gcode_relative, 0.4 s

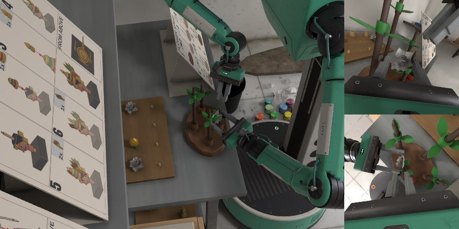R 328 30 203, 26 28 -92, 74 -67 0, 14. L 353 69 127, 43 -90 -7, -88 -44 18, 53. Camera 728 1007 1467, -13 -60 -79, -96 27 -5

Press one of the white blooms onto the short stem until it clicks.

T1 G91 G1 X0.0 Y-3.3 Z8.0 A0.0 B0.1 C-1.0 S14.5
T2 G91 G1 X0.0 Y0.0 Z0.0 A0.0 B0.0 C0.0 S47.8
